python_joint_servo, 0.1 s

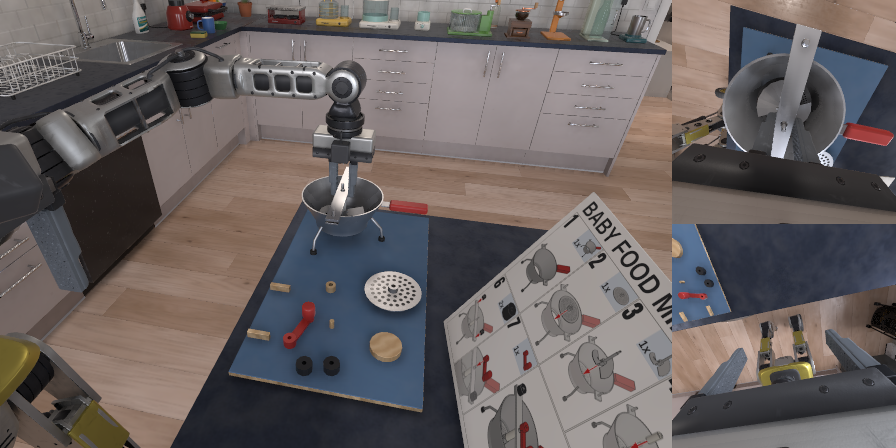R joints 140 28 -99 99 -44 98 -109, 331 -80 1222, 0 0 -100, 0 -100 0, 110. L joints 120 66 -120 72 102 -92 -88, 463 490 1031, 0 0 -100, 100 -2 0, 23. Torso joints 414. Base. Camera 574 -219 1438, -14 81 -57, 98 18 2
right.servo_j([2.451, 0.486, -1.732, 1.731, -0.767, 1.711, -1.903])
right.gripper.move(0.110)
left.servo_j([2.091, 1.147, -2.089, 1.257, 1.777, -1.603, -1.535])
left.gripper.move(0.023)
torso.move(0.414)
base.move(0.000, 0.000, 0.000)

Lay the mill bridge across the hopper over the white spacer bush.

left.servo_j([2.084, 1.150, -2.089, 1.262, 1.775, -1.594, -1.534])
left.gripper.move(0.000)
